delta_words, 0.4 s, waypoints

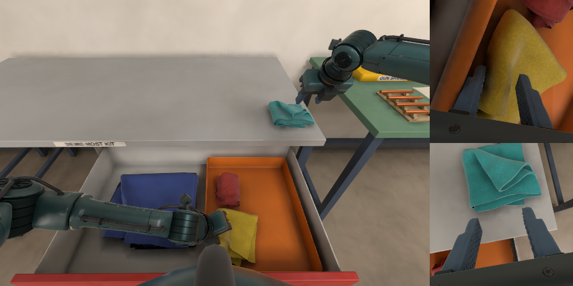R 281 326 540, 0 85 52, 100 -1 1, 48. L 19 597 268, 41 84 35, 85 -49 18, 36. Base. Head 0 43. Camera 640, 0 68 73, 100 0 0

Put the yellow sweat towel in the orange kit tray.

R right 0 L left 3 up 5 near 2 cw 1 open 1 B500500500
